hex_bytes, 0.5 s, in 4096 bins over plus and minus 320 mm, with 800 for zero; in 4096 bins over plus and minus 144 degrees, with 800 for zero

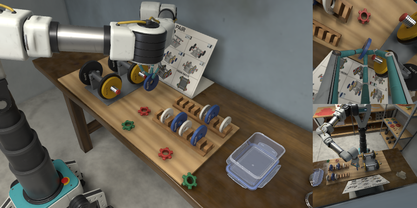R -26 661 951, 0 100 0, -70 0 71, 5, tips 0 -14 199, 4 5 197, -4 5 198. Base. Camera 797, 0 66 75, 100 0 0

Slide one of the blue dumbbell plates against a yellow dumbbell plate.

7B98F78158157FC807ECD800800800800800800800800800800800800
